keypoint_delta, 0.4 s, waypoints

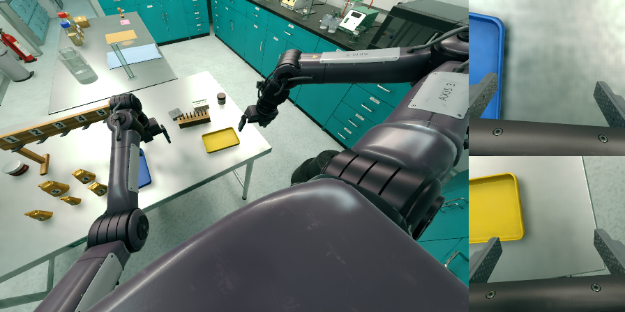R 78 486 465, -22 95 22, 93 14 33, 105. L -335 529 391, -1 100 0, 83 1 56, 110. Camera 581, 0 84 54, 100 0 0

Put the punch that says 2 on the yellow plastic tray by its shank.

R500506499474460562467496521 L499499499502499501501502502
